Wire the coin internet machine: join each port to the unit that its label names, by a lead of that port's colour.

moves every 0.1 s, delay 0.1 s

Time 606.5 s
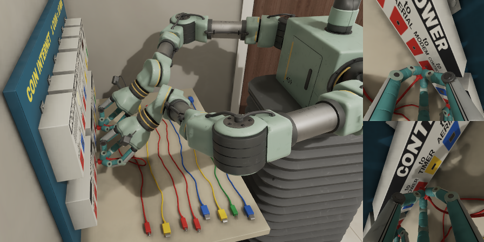C535 R435633437427566483564575516005t500496644i511506646m489506646e499581513 L444633399425563480439422485003t500503643i511495645m488494645e524580351

L492501496
hold
Lt500498499i484507491
hold
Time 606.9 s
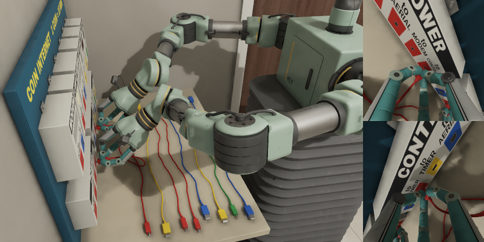C535 R434632437427566483565575516005t500496644i511508646m489508646e499581513 L444632398425563480439422485002t500501642i511495645m488494645e523580352

hold
R495500500t500502499i475492485m525490485 L496501497t500495498i479509487m519510488
R497499500t500503499i474491484m525490484 L497500498t500495497i478509486m520510487
R498498500 L498499499m521510487
R499498500500500502500t500502499i481492489m520492488 L499499499500500502500t500496498i483507490m516508491
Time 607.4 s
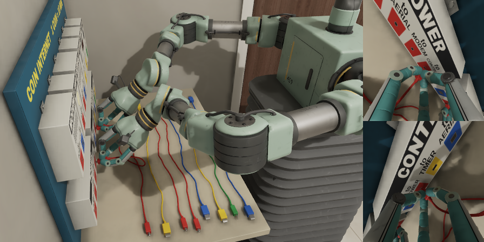C535 R434632437427567483565575516004t500497643i512507645m489508646e499581513 L444632398425563480439422485001t500501642i511496645m488495645e523580352

R499498500499500503500t500500499i493498497m507497497 Lt500499499i494502497m506503497
Rt500499500i500501500m500501500 L499499499499500503500t500501500i501500500m499500500
R499499501499501504500t500498500i501501500m498501500 L499500499499499503500t500502500i502499500m498499500
Rt500496501i502502500m498502500 L500500499499499503500t500504501i502499500m498498500
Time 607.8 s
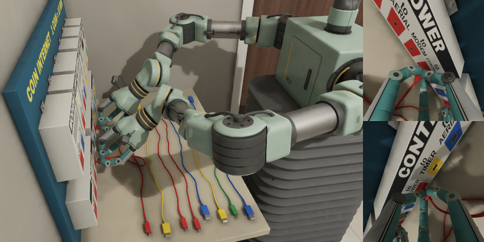C535 R434632437426565482563576516006t500497643i513508646m488508646e499581514 L443632398424562480440421485003t500501642i512495645m487494645e523580351

Rt500495500i503502499m497502499 Lt500505501i503498500m497498500
Rt500488501i507504500m494503500 Lt500513503i506495501m494496501
Rt500488502i505502501 Lt500513503i505495501m496497501
Ri502500501m497501501 Lt500511503i502497501m499498501
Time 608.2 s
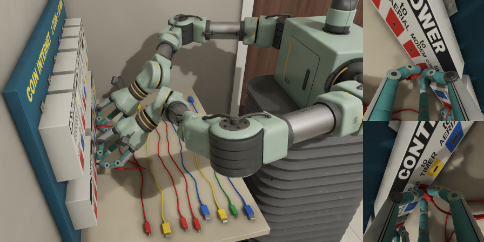C535 R433632438425563483562577515016t500490644i516510645m484510646e499582514 L443632398423560479442420485014t500508643i516493646m483492645e523581351

Rt500495502i499499501m501499501
Lt500504501i499500500
R502499500m501499500 L501499500t500504501
R505499500500499501500t500497501 L505499501500501501500t500505502
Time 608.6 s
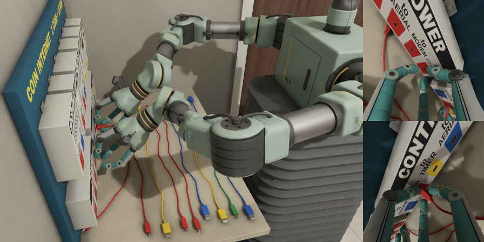C535 R434632438424563483561577515025t500482646i518511647m482511647e499582514 L443632398423560479442420485023t500517645i518490647m482490646e524581351

R510499501499499502500 L510499503500502502500t500505502
R515501503499499504500t500497501 L516501504500502503500t500505502
R519504505498499506500t500504500i496497500m504498500 L520504505500501503500t500497501i496502500m503502500
R518506505498500507500t500505500i495497500m504497500 L519507505499500504500t500494500m504502500
